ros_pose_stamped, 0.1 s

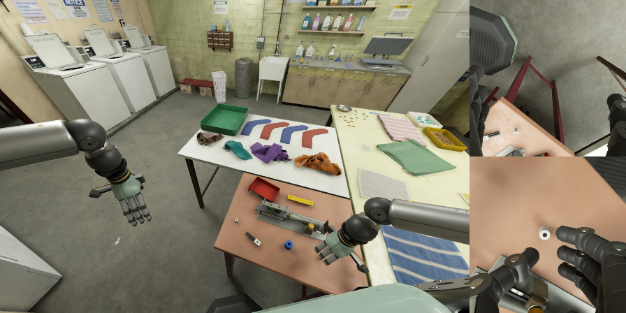R 267 -415 937, -2 6 -100, -26 96 6, 18, tips 0 -18 143, 23 18 145, 0 18 145, -23 18 145. L 497 283 1132, 1 0 -100, 97 26 1, 126, tips 0 76 145, 23 -74 147, 0 -74 147, -23 -74 147. Base. Camera 136 -14 1656, 72 -12 -69, -16 -99 0
right_pose: {position: {x: 0.2673, y: -0.4151, z: 0.9365}, orientation: {x: 0.131, y: -0.991, z: -0.030, w: 0.006}}
right_gripper: {position: 0.0183}
right_thumb: {thumb_x: 0.0000, thumb_y: -0.0184, thumb_z: 0.1427}
right_index: {index_x: 0.0230, index_y: 0.0177, index_z: 0.1451}
right_middle: {middle_x: 0.0000, middle_y: 0.0176, middle_z: 0.1452}
right_ring: {ring_x: -0.0230, ring_y: 0.0178, ring_z: 0.1450}
left_pose: {position: {x: 0.4970, y: 0.2829, z: 1.1324}, orientation: {x: 0.610, y: 0.793, z: 0.001, w: 0.005}}
left_gripper: {position: 0.1261}
left_thumb: {thumb_x: 0.0000, thumb_y: 0.0757, thumb_z: 0.1449}
left_index: {index_x: 0.0230, index_y: -0.0741, index_z: 0.1465}
left_middle: {middle_x: 0.0000, middle_y: -0.0741, middle_z: 0.1465}
left_ring: {ring_x: -0.0230, ring_y: -0.0741, ring_z: 0.1465}
base: {forward: 0.0000, left: 0.0000, turn_left: 0.000}

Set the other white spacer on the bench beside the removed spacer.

right_pose: {position: {x: 0.2674, y: -0.4155, z: 0.9267}, orientation: {x: 0.146, y: -0.989, z: -0.030, w: 0.006}}
right_gripper: {position: 0.0285}
right_thumb: {thumb_x: 0.0000, thumb_y: -0.0242, thumb_z: 0.1454}
right_index: {index_x: 0.0230, index_y: 0.0220, index_z: 0.1470}
right_middle: {middle_x: 0.0000, middle_y: 0.0226, middle_z: 0.1462}
right_ring: {ring_x: -0.0230, ring_y: 0.0222, ring_z: 0.1470}
left_pose: {position: {x: 0.4971, y: 0.2831, z: 1.1323}, orientation: {x: 0.610, y: 0.793, z: 0.001, w: 0.005}}
